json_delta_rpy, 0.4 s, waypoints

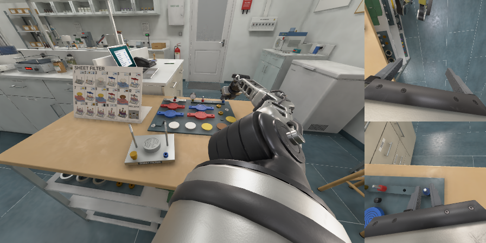R 187 -880 855, 40 -52 -76, -80 -60 0, 22. L 406 224 1171, 0 0 -100, 0 100 0, 110. Base. Head -62 36. Camera 81 -77 1211, 38 -71 -59, -88 -47 0

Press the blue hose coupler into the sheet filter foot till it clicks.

{"right": {"position": {"x": -0.1, "y": 0.1, "z": 0.2}, "rotation": {"roll": 0.0, "pitch": 0.1, "yaw": 0.0}, "grip": 0.00}, "left": {"position": {"x": -0.2, "y": 0.1, "z": 0.1}}}
